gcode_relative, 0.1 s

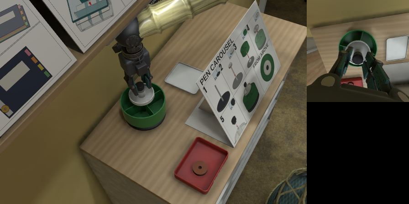R 806 198 178, 0 0 -100, -42 -91 0, 38. Camera 343 685 1001, 38 -44 -81, -83 -55 -9

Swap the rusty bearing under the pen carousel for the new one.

G91 G1 X-0.2 Y0.4 Z-0.4 A0.0 B0.2 C11.3 S38.3
